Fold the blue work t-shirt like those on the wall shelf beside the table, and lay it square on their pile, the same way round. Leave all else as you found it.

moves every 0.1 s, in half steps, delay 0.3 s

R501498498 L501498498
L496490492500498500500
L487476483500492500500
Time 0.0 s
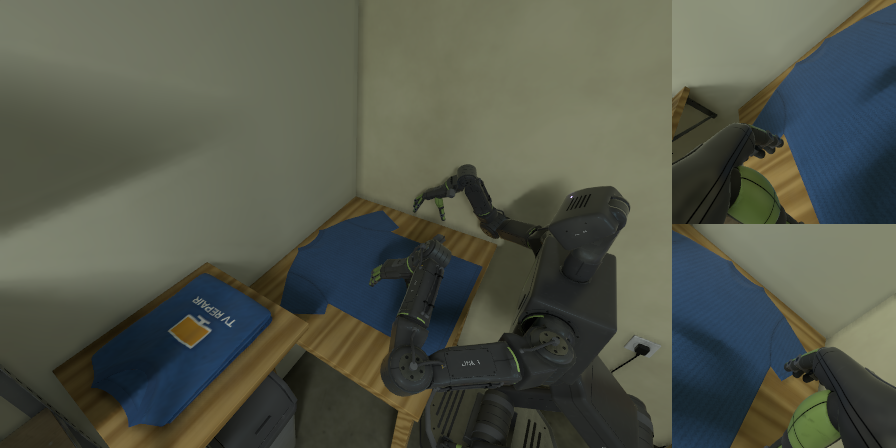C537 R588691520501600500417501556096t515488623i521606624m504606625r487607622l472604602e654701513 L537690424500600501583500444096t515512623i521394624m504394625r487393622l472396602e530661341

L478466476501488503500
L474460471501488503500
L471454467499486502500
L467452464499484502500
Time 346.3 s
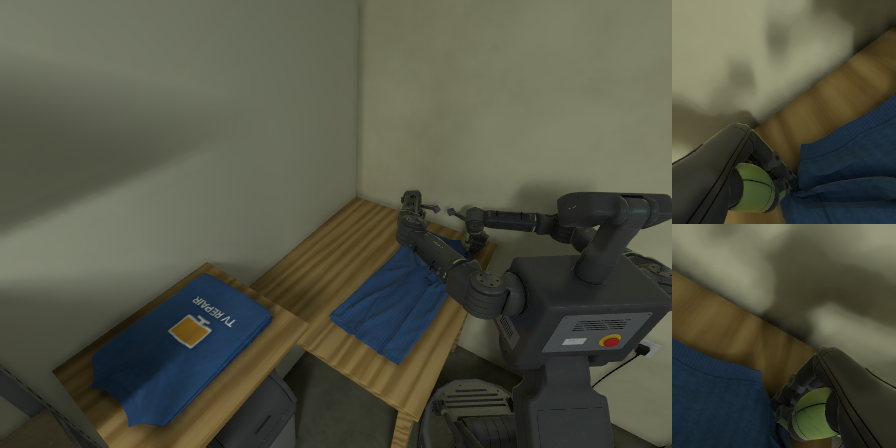C537 R634732512489599490571514568000t513543623i521548625m504546625r487547621l473549610e692673470 L584732547493599489447487416000t512452622i521455624m504448626r488453622l472451609e556666462

R501496496 L501496496
R499486491502496501500e503488503 L497486491e494488498
R495474488501492503500 L494474487e486480498
R493466483501492504500 L490464484e480474491
R492462480501492504500 L490460480e476478490
R493460483503490503500 L490458480
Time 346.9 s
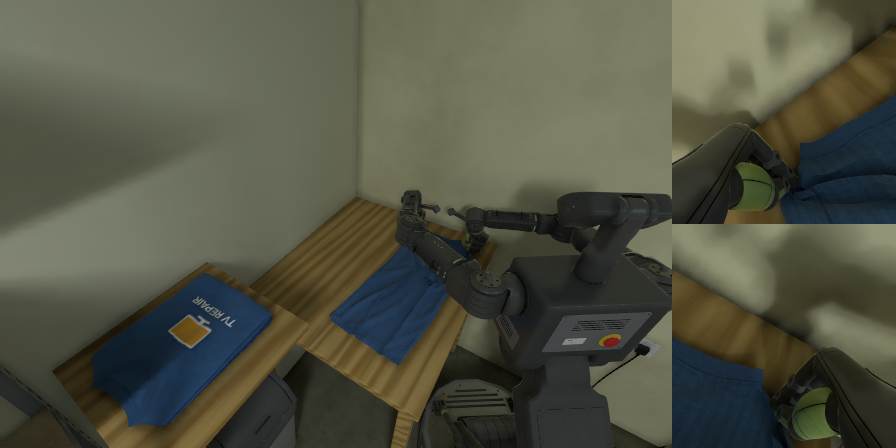C537 R634731512489599491571514569000t513544623i521548625m504546625r487547621l473549610e692672471 L584731547492599489447487416000t512450622i522455624m504448626r488453622l472451609e555665461

R493462483503490503500 L491464482
R492466485501492504500 L492466487
R494474487499494504500t503512495i499493497m501500498r500504500l500502500 L494474487
R498486493t503509496i499495497m501501498l500504500 L499484491t503501501i499498500m501503498r500496500l500496500
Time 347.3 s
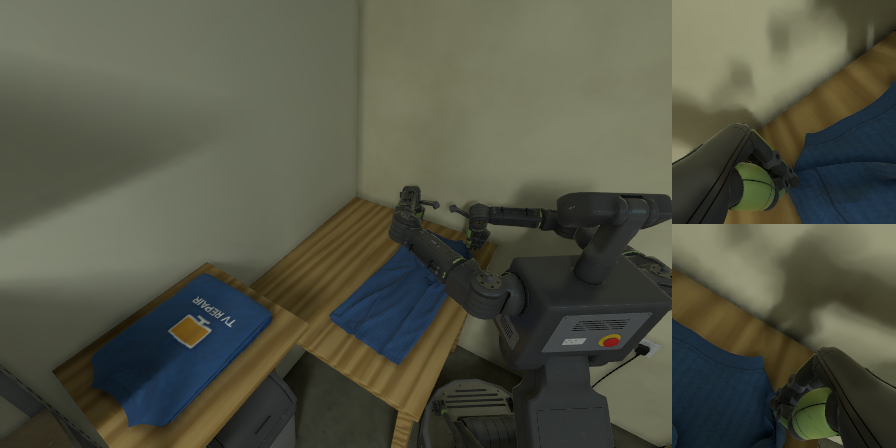C537 R632724509487599491565515574000t513544623i521548625m504546625r487547621l473549610e695668471 L581724543493599489447487416000t512450622i522455624m504448626r488453622l472451609e549659458

Rt502506497i500496498m500502499
R503498499t501502499i500497499m499501500 Lt504491496i499504498m501506497
Rt500498500i500499500m499501501 L501498498499500502500t504489495m500507497
Lt503496498i500502500m500505498
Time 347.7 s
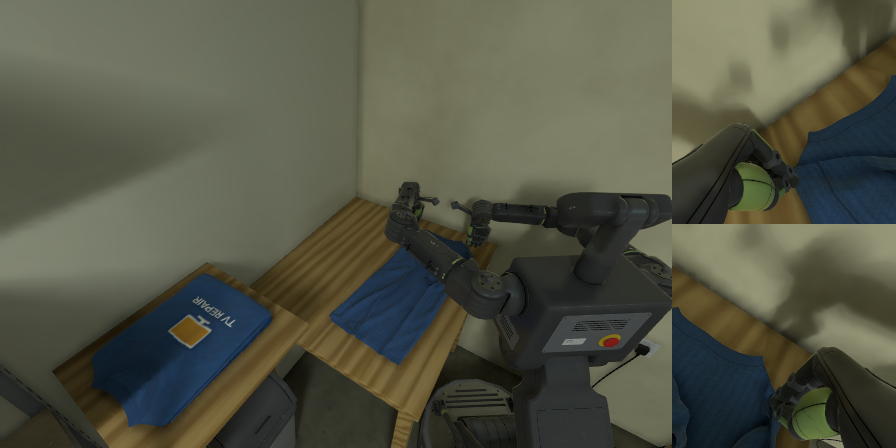C537 R630718506485598491562516577000t514544623i521550626m504548625r487549621l473550610e696666471 L580718541493599489447487416000t512451622i522454624m504448626r488452622l472450609e546657456

Lt502504501i501497502m500503499
Lt501504501
L503496499t501505501i501497501m500502499
Rt501501500
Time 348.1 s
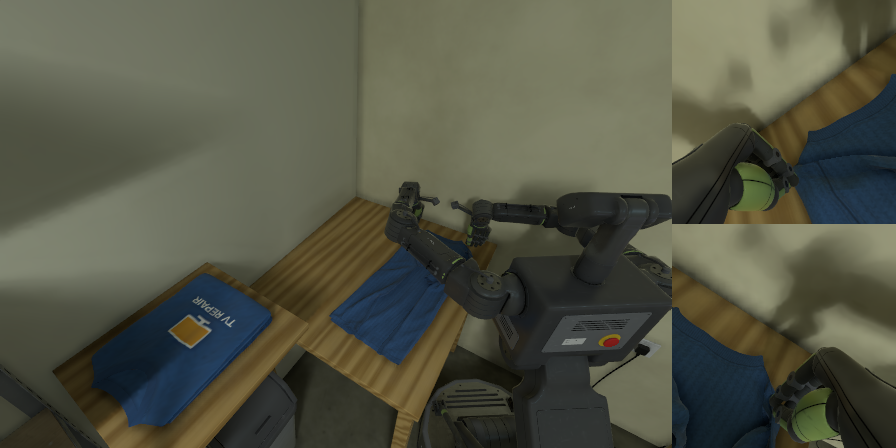C537 R630718506485598490562517577000t514542623i522551626m503550625r487551621l473553610e696666471 L580718541492599489447486416000t512451622i522453624m503447627r488449622l472447609e546657456

Ri500498499m501500499 Lt501503500i501496501
Rm501499499 Lt501502500i501497501
Rt501502500 Lt501501500
Li503495502
R504504499503500499500t501497501i500503501m500504501r500505501l499504500 L504504499501500498500t500506501i502492502m499497500r500496500l500496501
R506510502503502497500t501488501i500512502m500509501r500514501l498512500 L506510502503500499500t500517502i503483503m499488501r499486501l499487501
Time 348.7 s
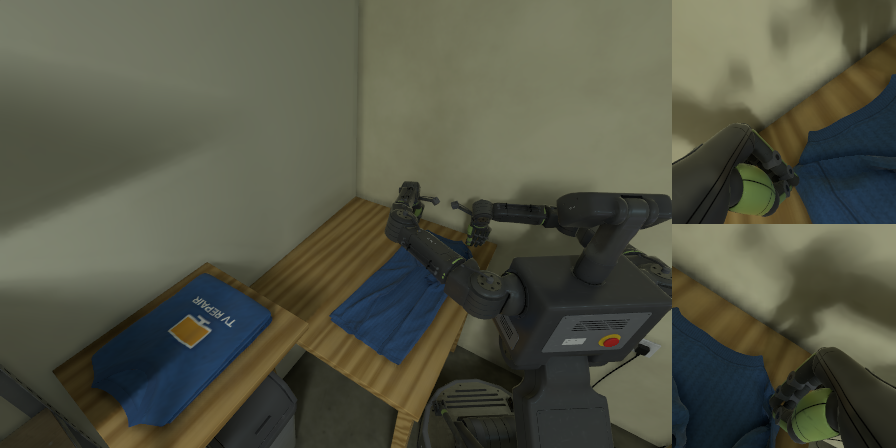C537 R630718506485598490562517577000t514541623i522550625m504550625r487551621l473553610e696666471 L580718541492599489447486416000t512454622i522453624m503447626r488449622l472447609e546656456

R509516505504502495500t500481501i501521502m500519501r500517500l500517500 L509514505503500497500t499524501i501479501m499479502r500483500l500484501
R508518507504502495500t500483500i499516500m500517500r501513500l500513500 L511518506505500497500t500520501i500483501m501486500l500488500
R508520507504502493500t500490500i499513499m500511499r500509499l501508500 L511520506505502497500t501512500i499488500m501491499r501492499l501493499
R508522507502502492500i499504498m500505499r500505500l501506499 L513522506505502497500t502504500i498496499r500495500l501494499
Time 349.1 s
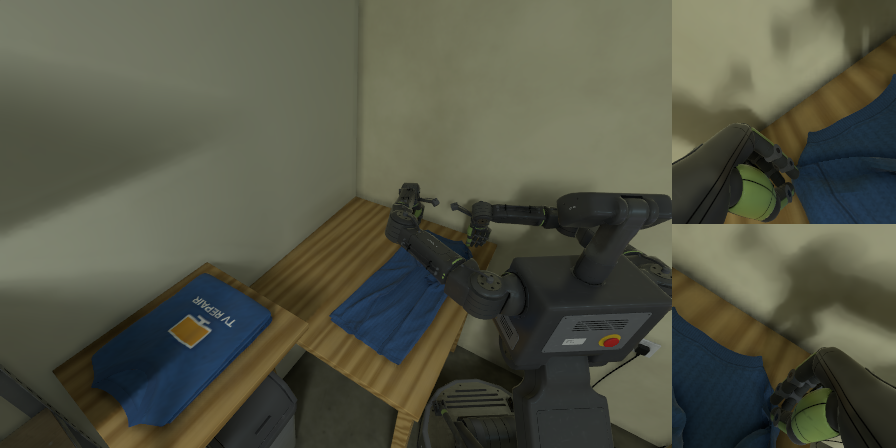C537 R631720507487599492563514577006t515535624i522557627m504556626r487559622l471560610e695667471 L580720542493599490447488416007t512463623i525442627m502441627r487441622l471439610e546658457

R510522507504502493500 L512520508505502497500i498499498
R510520507504502493500 L510522507505500497500t501500501i498501499
R509520505504502495500l500501500 L509520505505500497500
R506518502e492506499 L506518502t501499501i499500500m501500499
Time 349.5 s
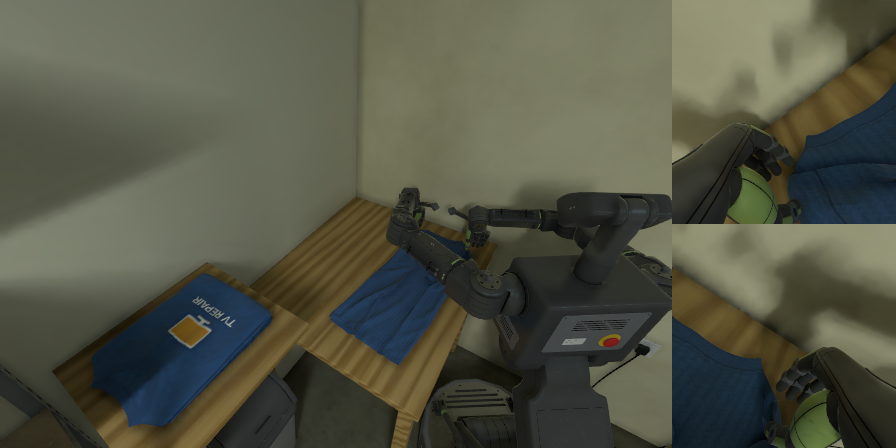C537 R633725509492600495564509576034t515522624i521572626m504570625r487571622l473572609e694669471 L583725544495600493446492416036t513479623i524428627m503428626r488429622l473428609e547661457

R503516499e494500500 L503514499
R503510499500502500500e496504499 L503510499501500498500t501499500i499501499m501501499
R503506499 L503506497
R503504499500500500500 L503502499
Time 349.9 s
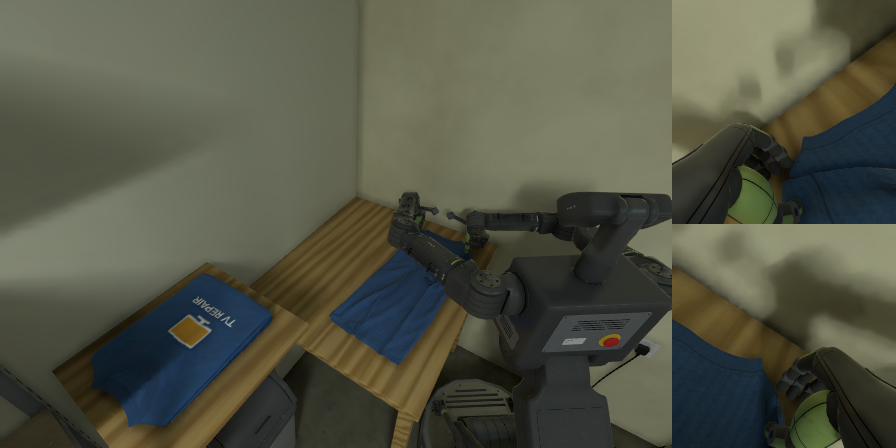C537 R634730510495600497565505576035t515522624i521572625m504571625r487571622l473574609e693670471 L584730546497600496445495416035t514479624i522428626m503428626r487429622l473426609e549665458

hold
Lt501499500
Rt501501500
hold
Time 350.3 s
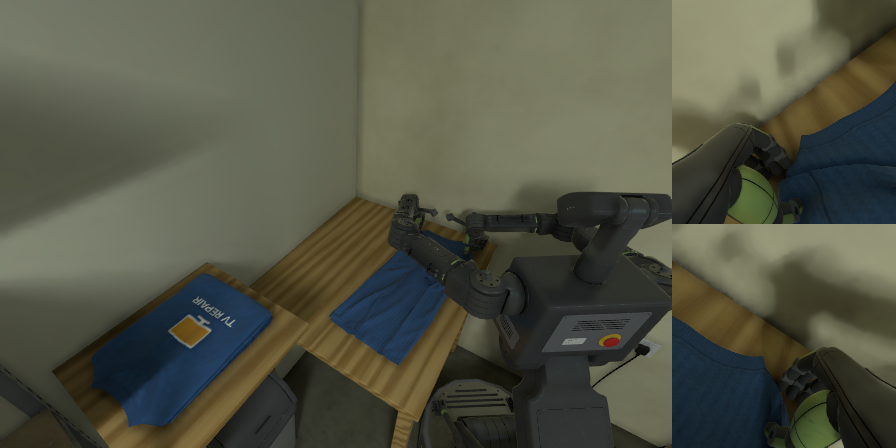C537 R634732510496600497566505575035t515522624i521572625m504571625r487571622l473574609e692671471 L584732546498600496445495416034t515478624i521429625m504429625r487429622l473426609e549666458

Rt501505500i500496500m500496500r500495500l500495500 Lt501496500i500504500m500504500r500505500l500505500
R499500497t500505500r500494500 L502500494t500495500m500505500r500506500
R497500495i500495500m500495500l500495500 L500500494r500506500l500505500
R498500493t500504500i500495500m500495500r500494500l500495500 L498500493499500502500t500496500i500504500m500505500r500506500l500505500
R500502494t500504500i500495500r500494500l500495500 L498502493t501496500i500504500m500505500r500506500l500505500
R499502496t500504500i500495500m500495500r500494500l500495500 L498502493t500496500i500504500m500505500r500506500l500505500
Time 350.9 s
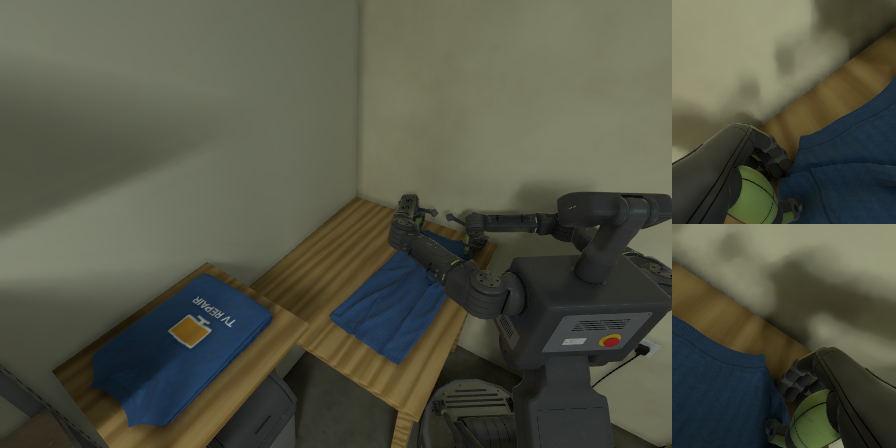C537 R634732510496600497566506575028t515525624i521568625m504568625r487567622l473570609e692671471 L584732545498600496445495416028t514475624i521433625m504432625r487433622l473431609e549666458

R498502493t500504500i500495500m500495500r500494500l500495500 L496502492t501496500i500504500m500505500r500506500l500505500
R498502493497500501500t500504500i500495500m500495500r500494500l500495500 L496502492t501496500i500504500m500505500r500506500l500505500
R498502493t500504500i500494500m500495500r500494500l500495500 L496502492t501496500i500504500m500505500r500506500l500505500
R499502496t500503500i499494500m500495500r500494500l500495500 L498502493t500496500i500505500m500505500r500506500l500505500
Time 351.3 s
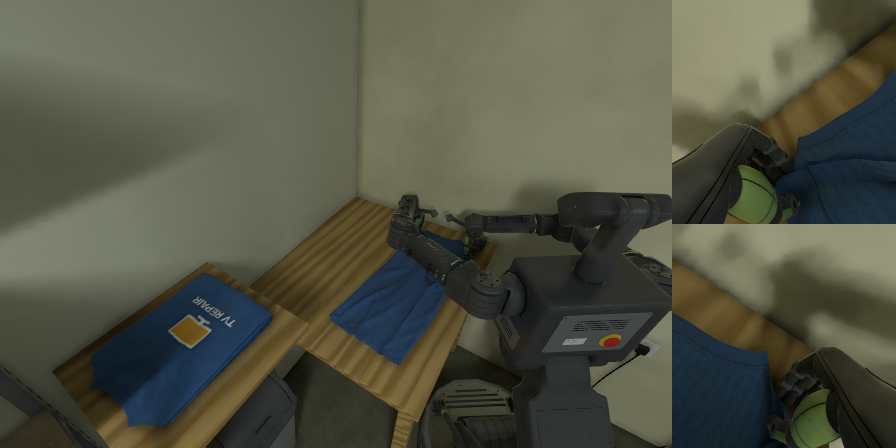C537 R633732509495600497566506575018t515529624i521563625m504562625r487560622l473564609e692671471 L583732544497600495445494416019t514471624i521437625m504438625r487440622l473436609e548666458

R498502493t500504500i499493499m500495500r500494500l500495500 L498502493497500501500t500496500i500505500m500506500r500506499l500505500
R498502493t500504500i500492499m500495500r500494500l500495500 L496502492t500496500i500505500m500506499r500506499l500505500
R498502493t500505500i500492499m500495500r500495499l500495500 L496502492t500495500i500506500m500506499l500505500
Rt500505500i500493499m500495500l500495500 Lt500495500i500506500m500507499l500505500
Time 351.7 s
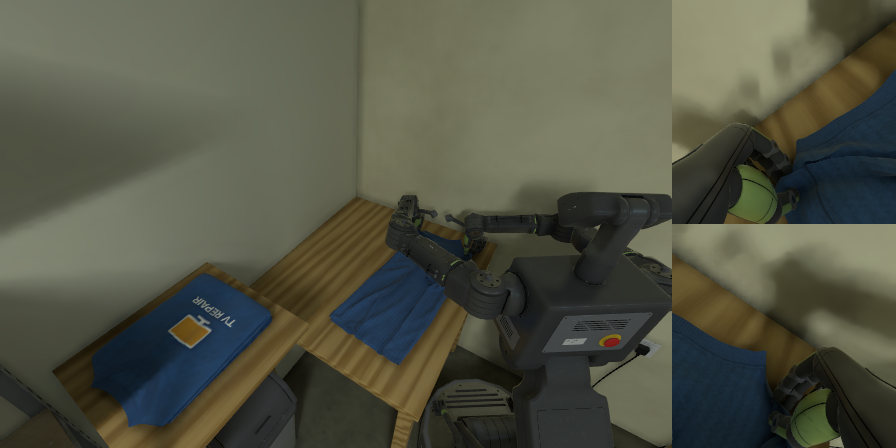C537 R632732509495600496566507575009t515534624i521558626m504556625r487553622l472558609e691672471 L583732543497600495445494416010t515467624i521441625m504443626r487448622l472443609e547665457

Rt500506500i499492498m500494500l500495500 Lt500494500i500507499l500505500
Rt501506498i499494498m500498498 Lt501498499i500508498m500507499
Rt502518494i499488496m500494497 L499504496t501490498i499507498m500504498
Rt503530488i498482493m501491495 Lt502478493i498512496m501508496
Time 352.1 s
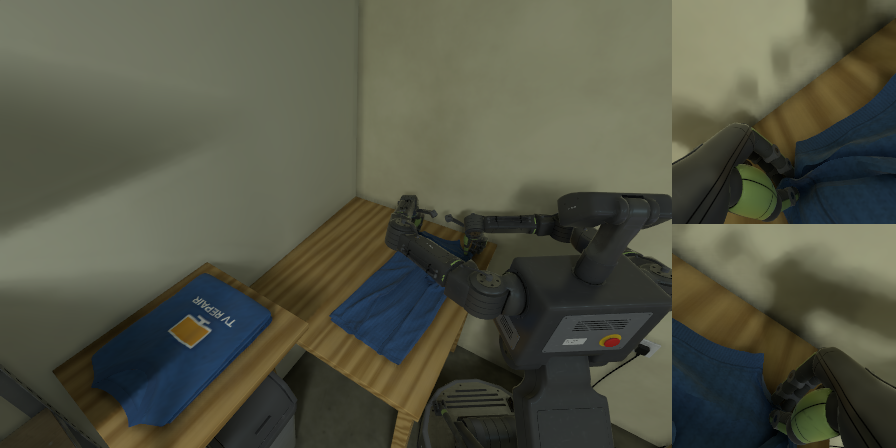C537 R632732508495600496566507575003t515535625i522554627m504552626r487547621l472552609e691672470 L582732543497600494445493417005t514465625i521445627m504446627r487452621l472448609e546665457

Rt504533485i498480491m501489495 Lt504467487i498517493m501510495
Lt504466484i498520491m501511494
Rt504533485m501488494 Lm501512494
hold
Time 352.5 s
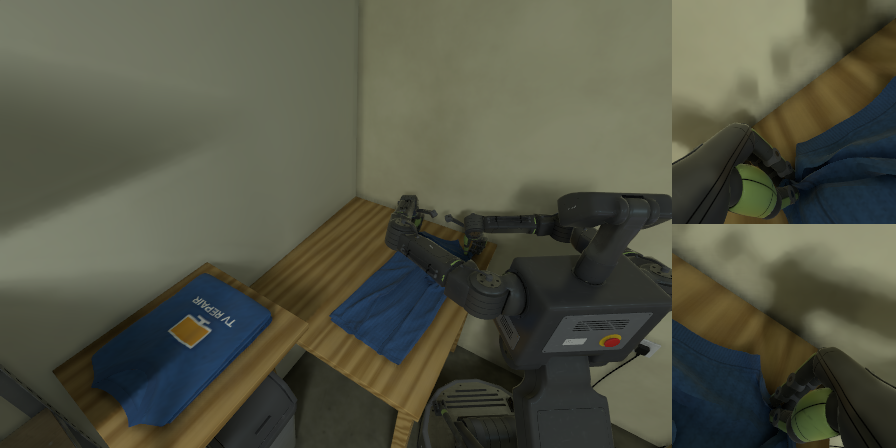C537 R632732508495600496566507575000t515537625i524550626m504552626r487547621l472549609e691672470 L582731543497600494445493417001t515464625i521447626m504448627r487453621l472451609e546665457

Lt504468485
hold
R503502497 L499502496
R501494492497498501500 L496494492
R497482489497496503500 L494482487e489482494
R496470486498496506500 L492470485
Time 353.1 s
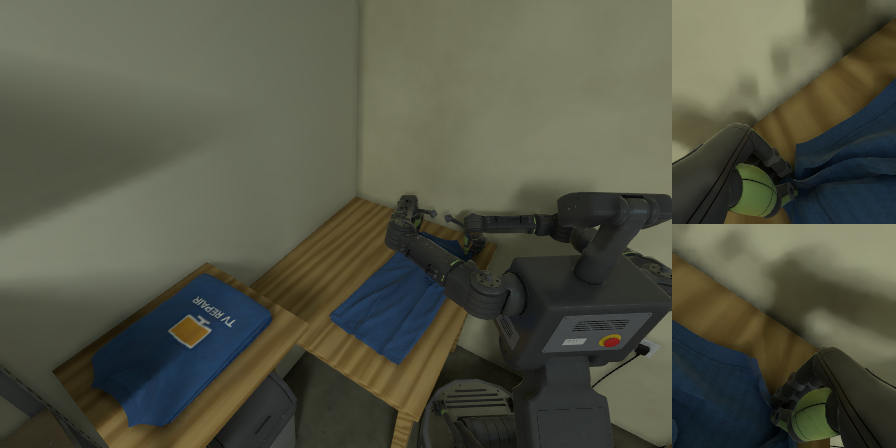C537 R631732508495600496566507575000t513537625i521551626m502552626r487547621l472549609e691672470 L582732543497600495445493416000t515462625i521447626m503450626r487453621l472451609e546665456

R495462484498496508500 L492460485
R495460484498494508500 L491460482
R495462484498494508500 L490460484
R494466486498496508500 L492464487
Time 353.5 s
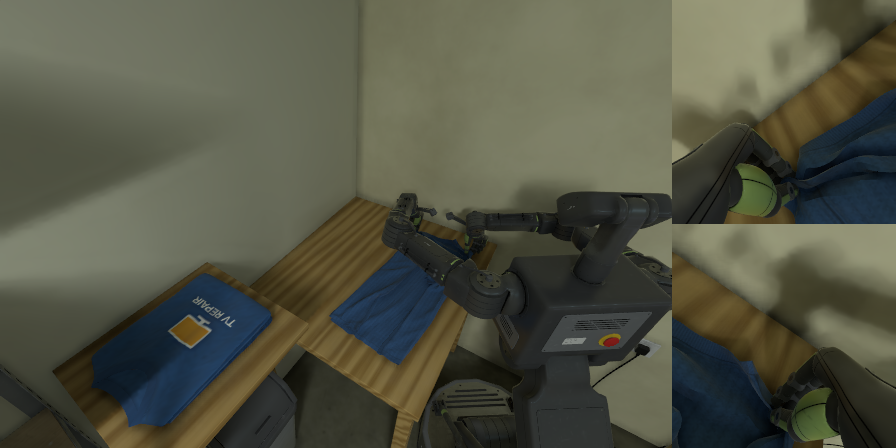C537 R630727506492599494563510577000t513538625i521551626m502552626r487547621l472549609e692670471 L581728541496600494445493417000t515461625i521447626m503451626r487453621l472451609e544662455

R495470488498496506500 L495470488
R498482493e504484501 L496482492
R501494496499498502500e502494501
R501498498
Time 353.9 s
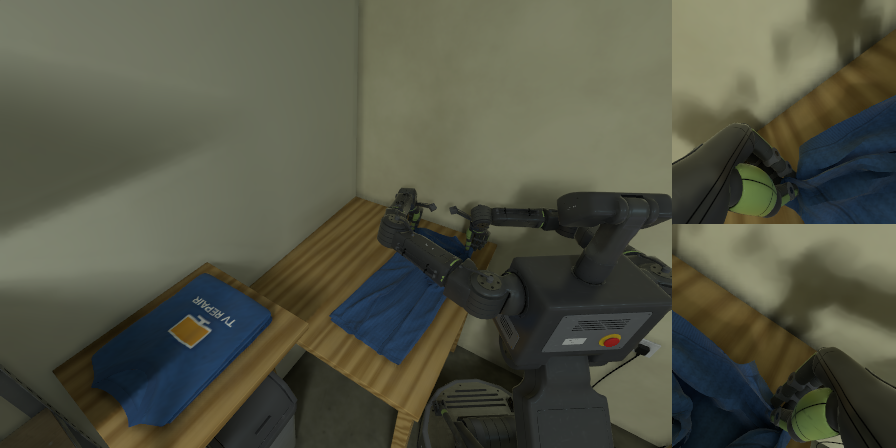C537 R628720503486599492560515579000t513538625i521551626m502552626r487547621l472549609e695668471 L578720538497600494445493416000t515461625i521447626m503451626r487453621l472451609e540658452

L503498497
R503498499
hold
hold
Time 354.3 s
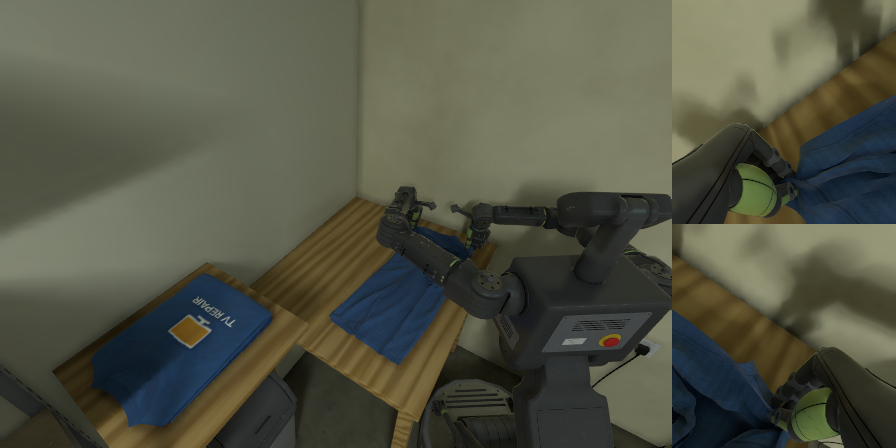C537 R628718502485599491559516579000t513538625i521551626m502552626r487547621l472549609e695666471 L578719537497600494445493416000t515461625i521447626m503451626r487453621l472451609e539657451

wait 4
R496484494501496503500 L497484497503500503500
R489470490504490506500 L493470496506500506500
R483462486508488509500 L490462493506498506500
R482460484508486509500 L490458493506498506500
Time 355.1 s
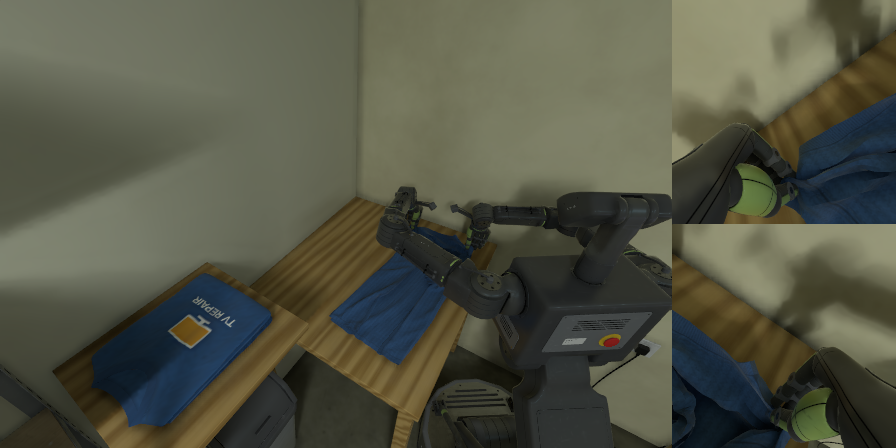C537 R628718502485599491558516580000t513538625i521551626m502552626r487547621l472549609e695666471 L578718537496600494445493416000t515461625i521447626m503451626r487453621l472451609e539657451

R482458486508484509500 L490456493508500509500e491474489
R481458488508484509500 L488456492508500509500e491474489
R483458486507486511500 L488456492508500509500e490478486
R483458486507486511500 L489458494508498507500e493478489
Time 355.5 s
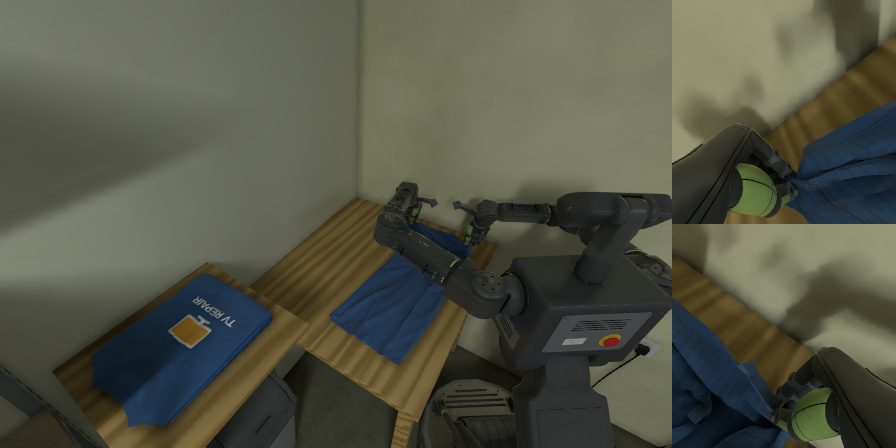C537 R624710500480598494549515586000t513538625i521551626m502552626r487547621l472549609e696664472 L575710536492600499446495416000t515461625i521447626m503451626r487453621l472451609e536653449

R483462488506486508500 L491462495506498506500
R487468489504488506500e500484500 L492468493504500506500
R494480492503494503500i498481491e500488500 L497480495
R499492496501498503500e500496500 L501492498
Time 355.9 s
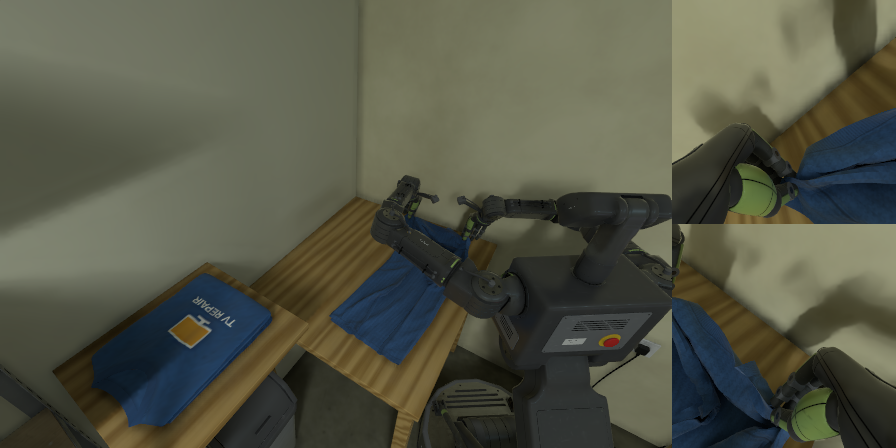C537 R619702498474596497538513591000t513538625i521551626m502552626r487547621l472549609e698660472 L572702536486599505447497415000t515461625i521447626m503451626r487453621l472451609e533647445

hold
hold
hold
hold
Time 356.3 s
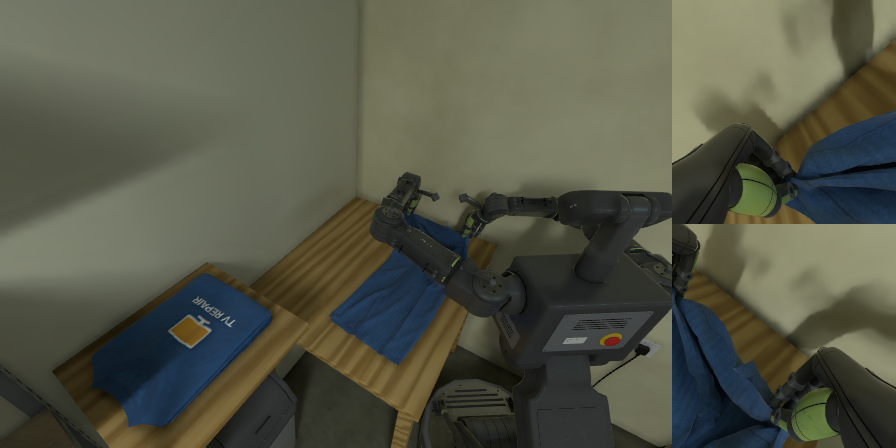C537 R617698497472596498534512593000t514538625i522551626m502552627r487547621l472549609e698658472 L571699535484599507447497415000t515461625i521447626m503451626r487453621l472451609e533645444

R503498499
hold
B496502501
B488507503
L500494494502500501500 B477513506
B467519509
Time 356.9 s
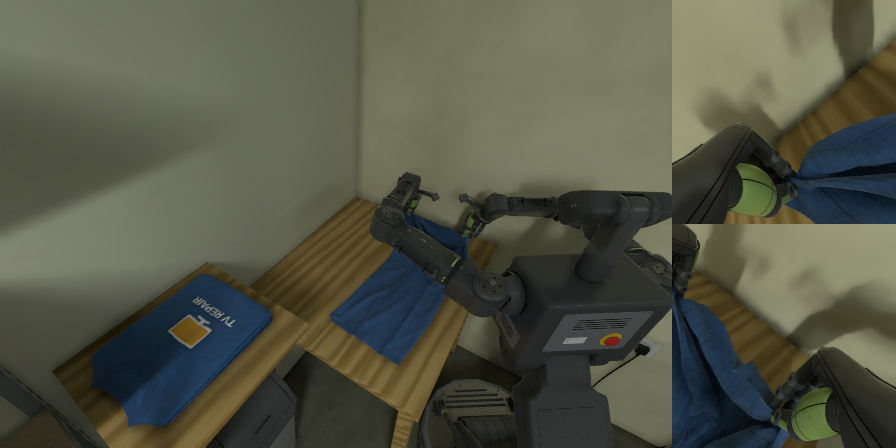C537 R617698497472596498534512593000t514538625i522551626m502552626r487547621l472549609e698658472 L571699535484599507447497415000t515461625i521447626m503451626r487453621l472451609e533645444

R495494488503500499500 B458523511
B452527513
B447529515
B445531515
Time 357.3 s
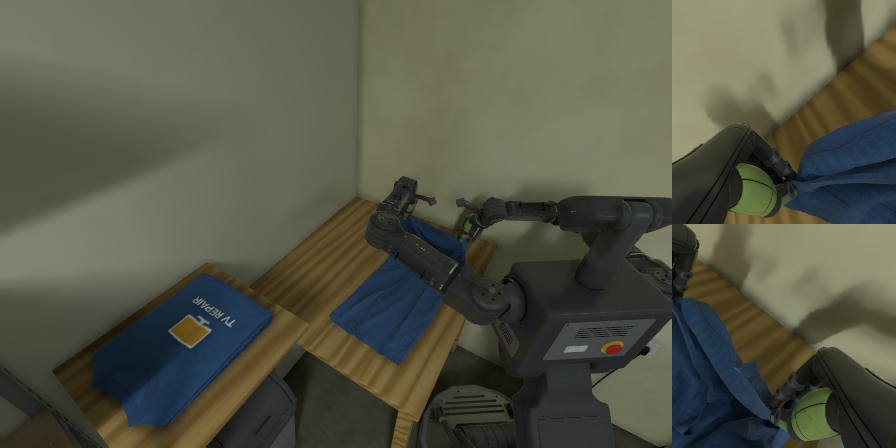C537 R611699488472596497533513594000t514538625i522551626m502552626r487547621l472549609e692658463 L564699525484598507448497414000t515461625i521447626m503451626r487453621l472451609e526644432

B444532515
B444531515
B447529515
B452526513
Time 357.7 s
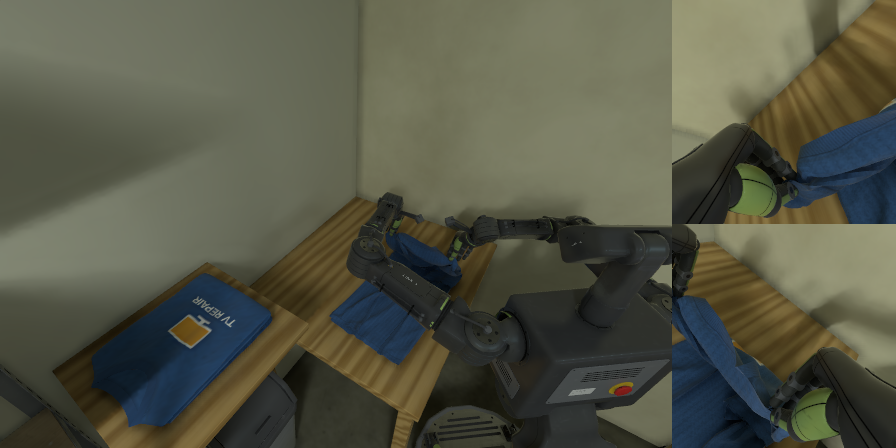C537 R594698462472596497529512595000t514538625i522551626m502552626r487547621l472549609e676658442 L545699498484598506452498412000t515461625i521447626m503451626r487453621l472451609e513645405

R506498502 B459523511
B467519509
L503500503 B477513507
B487507504
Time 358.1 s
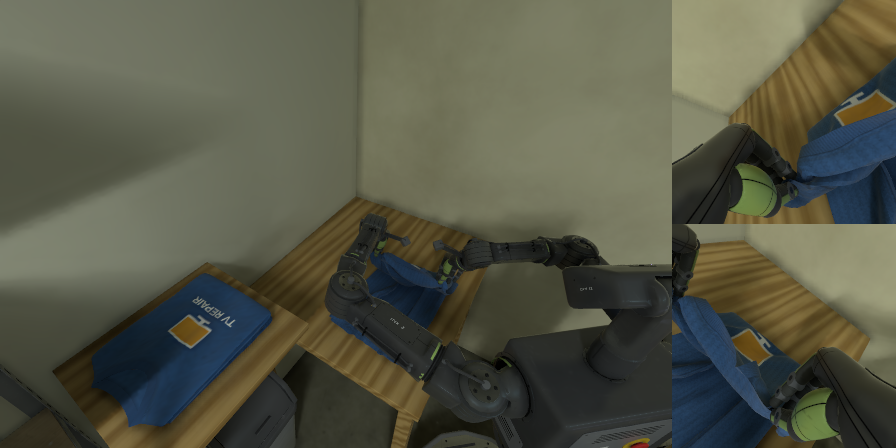C537 R578698436473596496524511596000t514538625i522551626m502552626r487547621l472549609e662658420 L528698469484598506456498410000t515461625i521447626m503451626r487453621l472451609e500645376

hold
hold
hold
hold
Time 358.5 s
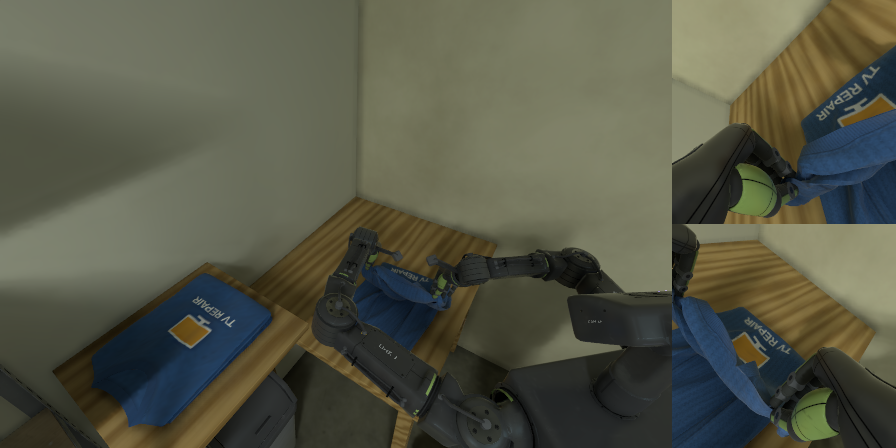C537 R571698423473596495522511597000t514538625i522551626m502552626r487547621l472549609e655658409 L520698456483598505458498409000t515461625i521447626m503451626r487453621l472451609e494645362

hold
hold
hold
hold
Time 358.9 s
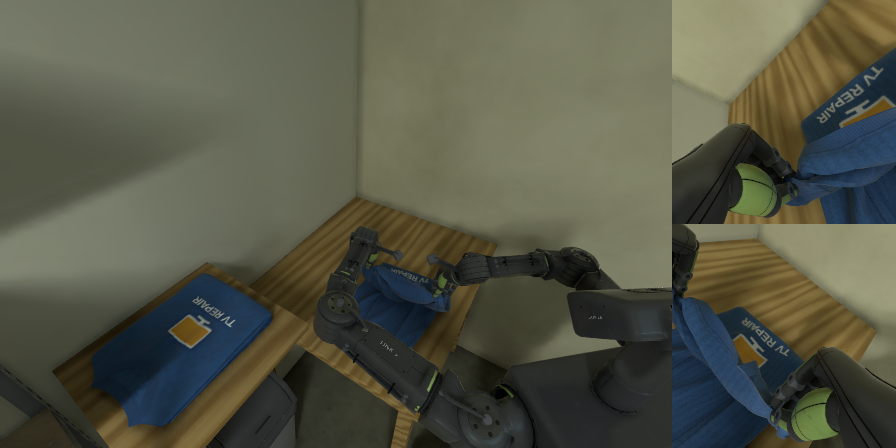C537 R572699425473596495523512597000t514538625i522551626m502552626r487547621l472549609e655658409 L521699457483598505458497409000t515461625i521447626m503451626r487453621l472451609e494645362

hold
hold
hold
hold
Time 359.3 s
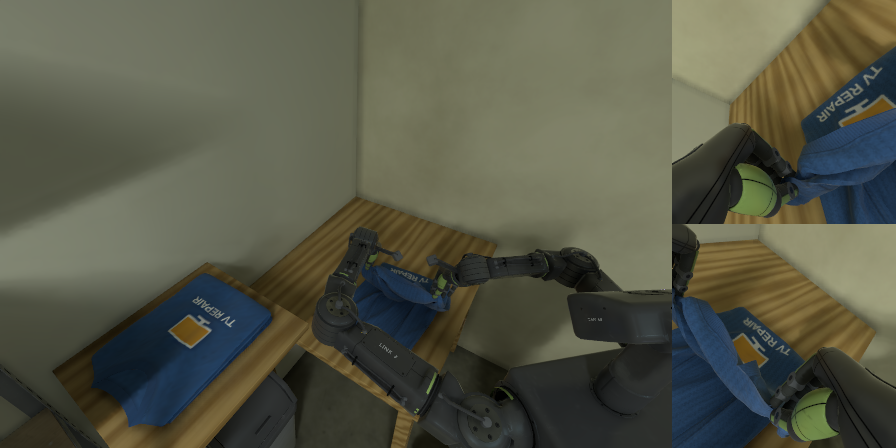C537 R572698424473596495522512597000t514538625i522551626m502552626r487547621l472549609e655658409 L521699456483598505458498409000t515461625i521447626m503451626r487453621l472451609e494645361

hold
R493506489502498501500 L494504492504498501500
R483514480506496502500 L487512483506498502500
R477518474508494501500 L480518477506496502500
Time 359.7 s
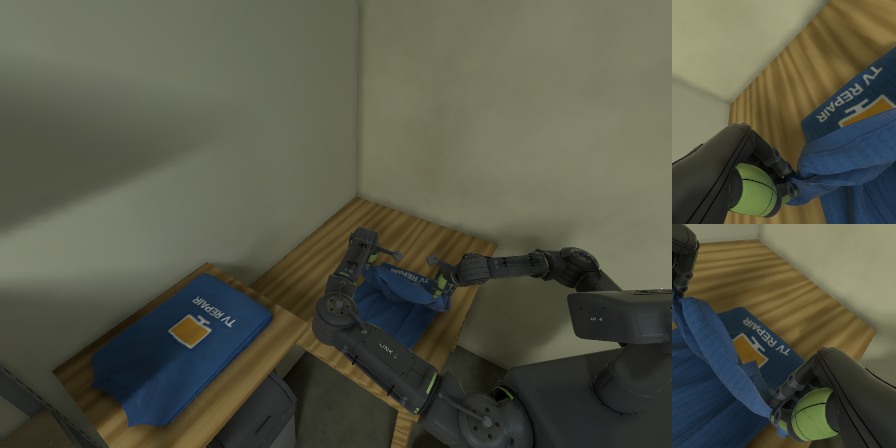C537 R572698424473596495522512597000t514538625i522551626m502552626r487547621l472549609e655658409 L521699456483598505458498409000t515461625i521447626m503451626r487453621l472451609e494645361

R474520471508492501500 L476522476508496502500
R474524471508492502500 L474526475508496502500
R474526469510492503500 L476526476510496501500
R471528467510492501500 L477528474510496501500
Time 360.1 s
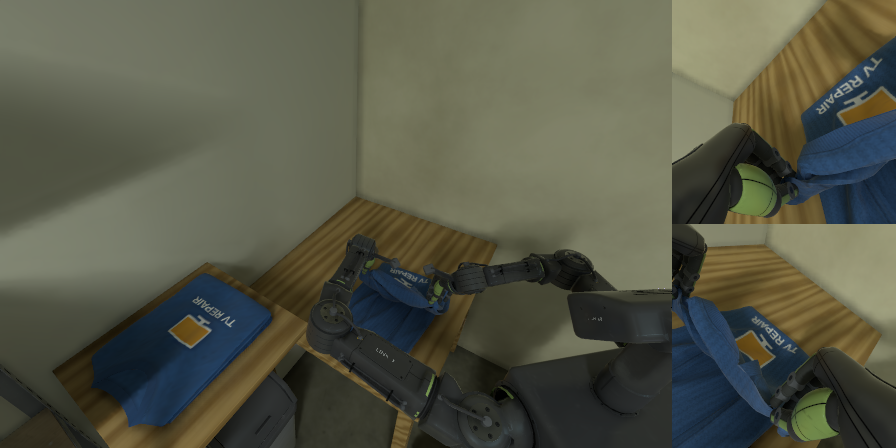C537 R568701421472596497520508598000t514538625i522551626m502552626r487547621l472549609e652660409 L518701454482598508460500409000t515461625i521447626m503451626r487453621l472451609e491646357

R469532465510492501500 L475530473510496503500
R471534465510490501500 L473532472510494503500
R473534466508490502500 L475534473510494503500
R473532468508492501500 L477534474510494503500
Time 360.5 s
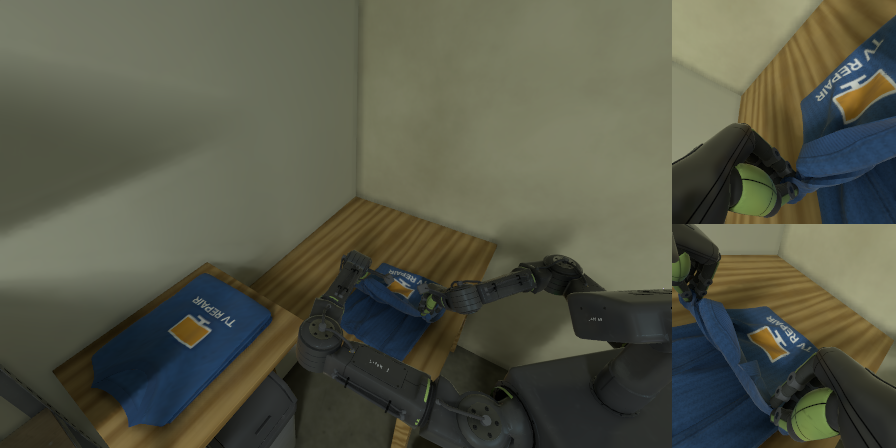C537 R561708414472596503513501599000t514538625i522551626m502552627r487547621l472549609e646663408 L511709448481597515462507408000t515461625i521447626m503451626r487453621l472451609e486650350

R474532471508492501500e468540483 L479534474510494503500
R476532471506492500500e475554481 L479532474510496501500
R480532472506494500500e477554480 L480532477510496501500
R481530475506494500500e477546480 L483530480508494502500
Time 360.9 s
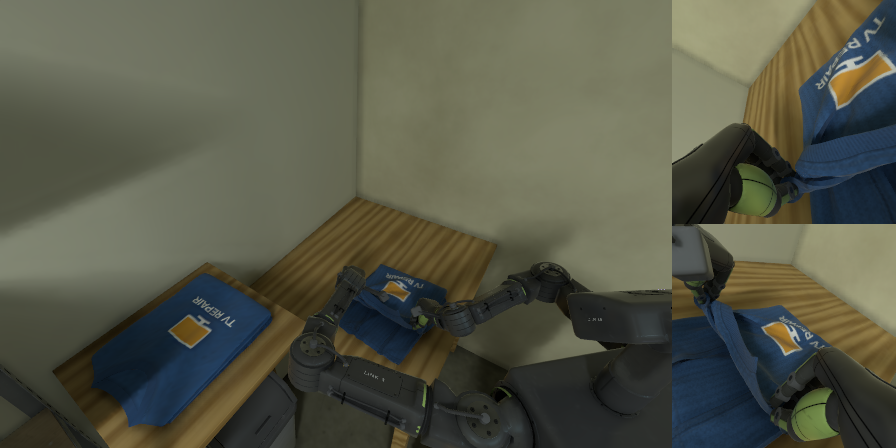C537 R554716407471595507506494600000t514538625i522551626m502552627r487547621l472549609e639667405 L505716443478595521466513407000t515461625i521447626m503451626r487453621l472451609e482654342

R482528477506494500500e481548479 L487526483508494502500
R485524481504494499500e486548479 L488524486508496502500
R487520481504494501500e490542480 L490520486506498502500
R494512487e494524487 L495510490
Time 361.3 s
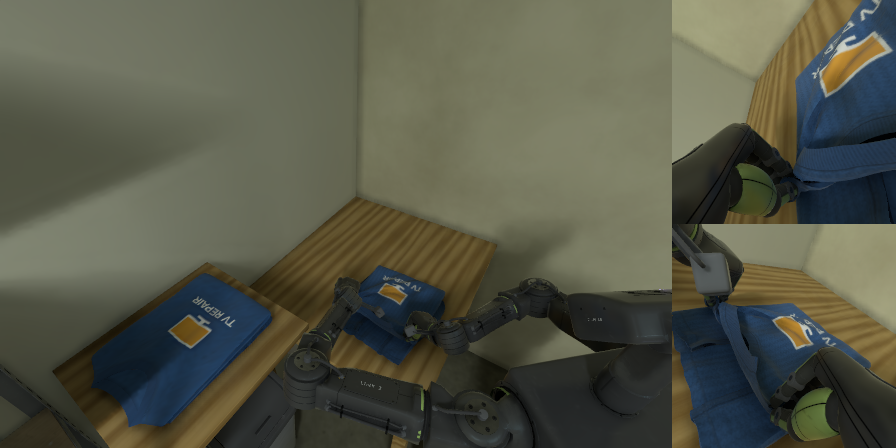C537 R549724402471595510501490599000t514538625i522551626m502552627r487547621l472549609e634678401 L501724438476593527469519407000t515461625i521447627m503451626r487453621l472451609e480658336

L499502496
hold
hold
hold
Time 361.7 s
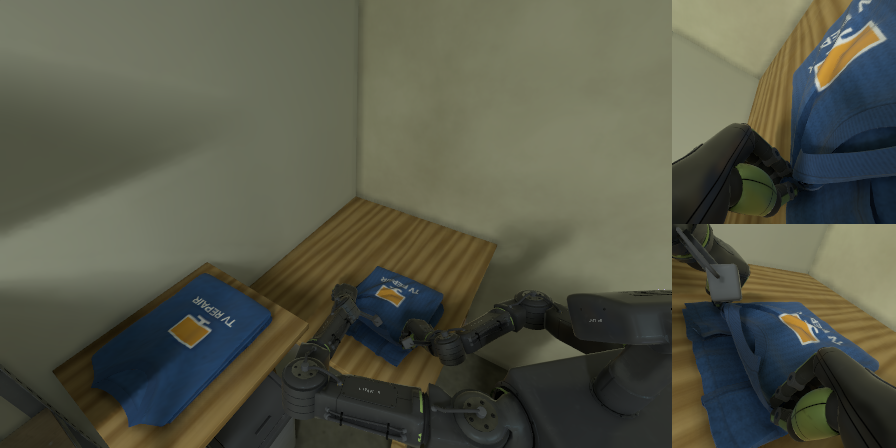C537 R546728399470595511497487599000t514538625i522551626m502552627r487547621l472549609e632687398 L499727436475592530470522407000t515461625i521447627m503451626r487453621l472451609e479661333

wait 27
R502498501 L502498501
R506498502500502500500 L505498504 B500500502
R509498505 L510498507 B499500505
R511498506500502500500 L515498511502502501500 B499501507
R514498509500504500500 L520498515502504501500 B499501509
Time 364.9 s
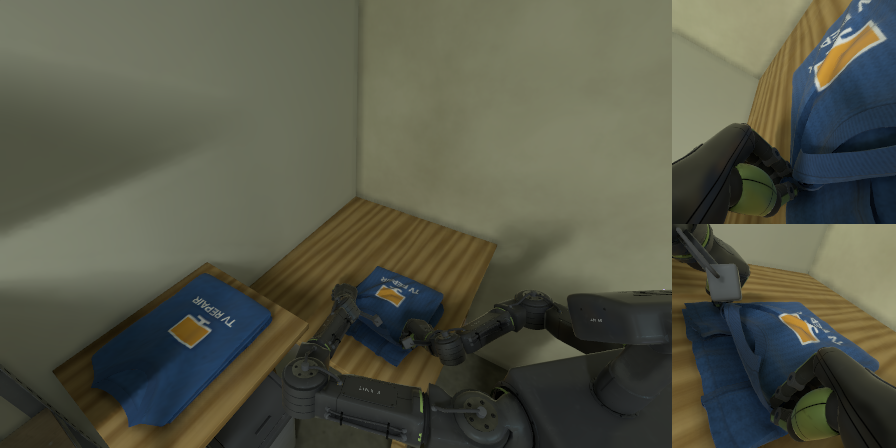C537 R546728399470595511497487599000t514538625i522551626m502552627r487547621l472549609e632687398 L499727436475592529470522407000t515461625i521447627m503451626r487453621l472451609e479661333

R517498512500506500500 L523498520500504500500 B499501512
R520498515500506500500 L526498523500506500500 B498500514
R522498516500506500500 L531496527500506500500 B498501515
R524498518500506500500 L533496529500506500500e512494540 B498501517
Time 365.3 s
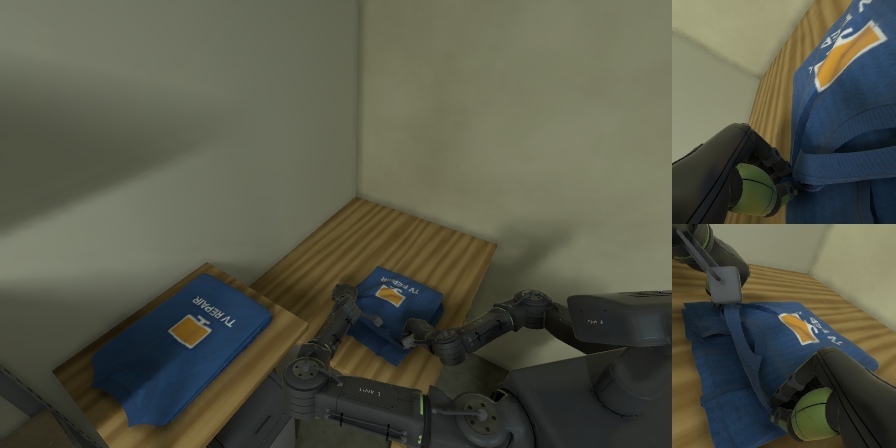C537 R546728399471595511498487599000t514538625i522551626m502552627r487547621l472549609e632687398 L499728436475592530470522407000t515461625i521447627m503451626r487453621l472451609e479661333

R525498521500508500500 L536498533500508500500 B498501519
R529498522500508500500 L537498535502508501500 B497501520
R531498522500508500500 L543498537500508500500 B497501521
R531498522502510501500 L543496537500508500500 B497501522
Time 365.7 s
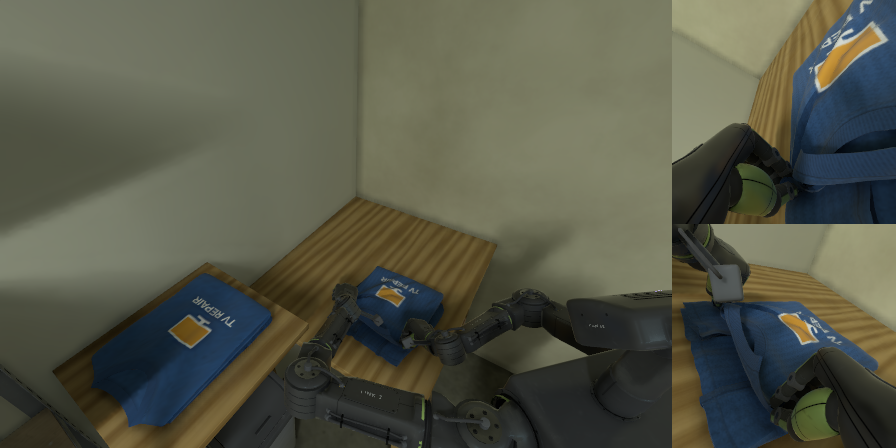C537 R546728399471595511498487599000t514538625i522551626m502552627r487547621l472549609e631687400 L499728437475592529471522407000t515461625i521447627m503451626r487453621l472451609e480661333

R531498522500510500500e522498511 L544496539500510500500 B498501523
R532498525500510500500e523494514 L544498539500510500500 B497501523
R531498527500510500500 L544498539502510501500 B497501524
R532498525500510500500 L546498540502510501500 B497502523
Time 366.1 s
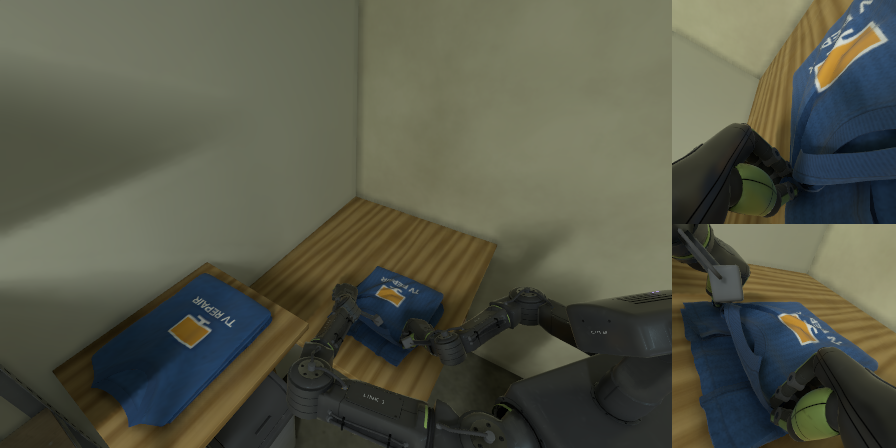C537 R546727399471595512498487599000t514538625i522551626m502552627r487547621l472549609e630688402 L499727437475592529471522407000t515461625i521447627m503451626r487453621l472451609e482661333

R532498523500508500500 L544498539500508500500e523492547 B497502523
R530498524500508500500 L542498539500508500500 B497501522
R530498524500508500500 L541496536500508500500 B498501522
R529498522500508500500 L541496534499508502500 B498501521
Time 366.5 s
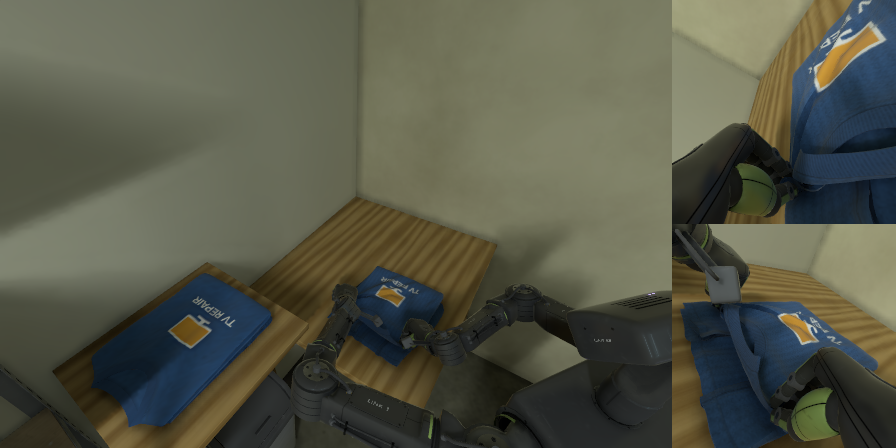C537 R546728399471595512498487599000t514538625i522551626m502552627r487547621l472549609e628687404 L499728437475592530470522407000t515461625i521447627m503451626r487453621l472451609e484661332

R527498521500508500500 L538498533500508500500 B498501519
R525498519500508500500 L533498529502506501500 B498501518
R522498516500506500500e517496507 L531496527502506501500 B498501516
R518498514500506500500e514494509 L528498524500506500500 B498501514
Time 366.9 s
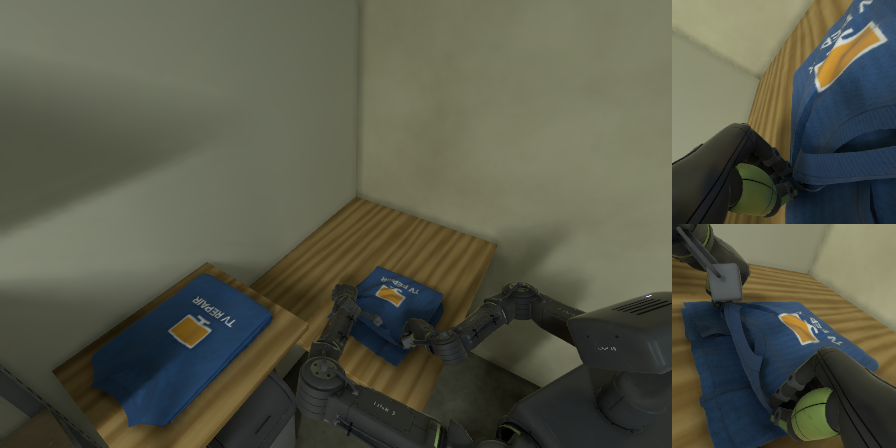C537 R546728399471595511498487599000t514538625i522551626m502552627r487547621l472549609e627688407 L499727436475592529471522407000t515461625i521447627m503451626r487453621l472451609e487659332

R517498514 L523498520500504500500 B498501512
R516500509500504500500 L520500517500504500500 B499500510
R512498508 L515498513 B499500508
R508498507500502500500 L512496508499502502500 B499500506
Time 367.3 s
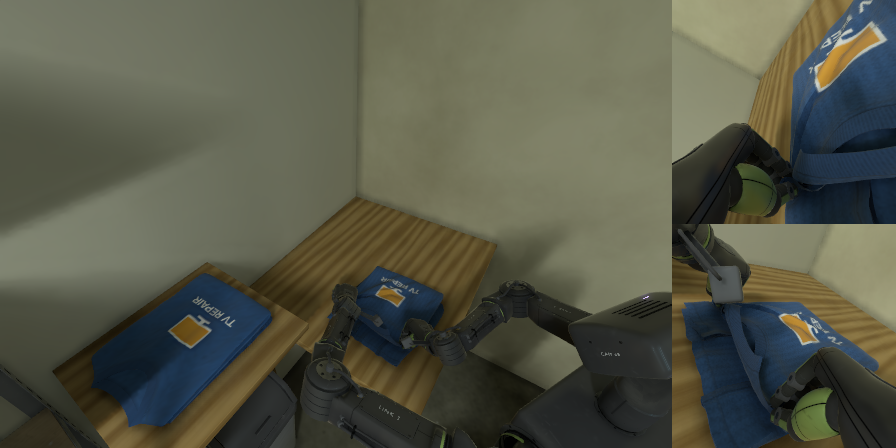C537 R546727399471595511498487599000t514538625i522551626m502552627r487547621l472549609e626687408 L499727436475592530471522407000t515461625i521447627m503451626r487453621l472451609e490659331

R506498502 L508498502
hold
hold
L503498499
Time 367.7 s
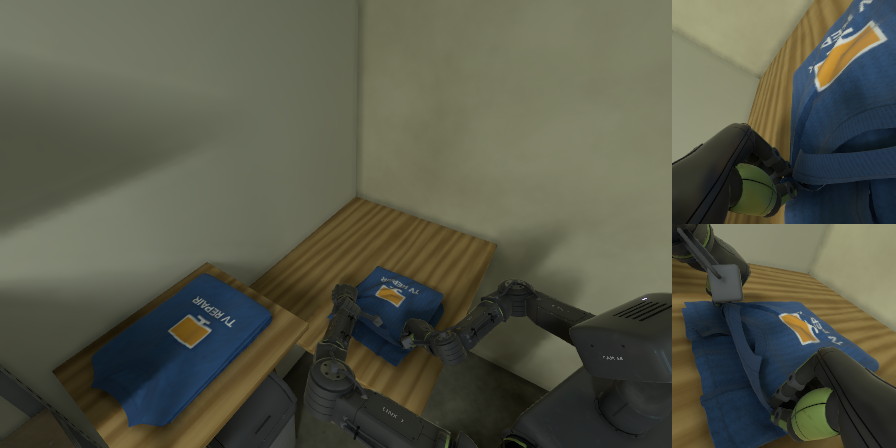C537 R546728399471595511497487599000t514538625i522551626m502552627r487547621l472549609e625687409 L499728436475592530471522407000t515461625i521447627m503451626r487453621l472451609e491659331

hold
L503498499
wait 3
R502500492 L500500494
R504500487t504525489i498487495m502493496r500504501l499504501 L499500491t503477490i499515494m501504497r500496501l499496501
R502500486t502506496i499503499m501506499r499514501l499510501 L497500489t501495497i500498500m501492499r500489501l498488501
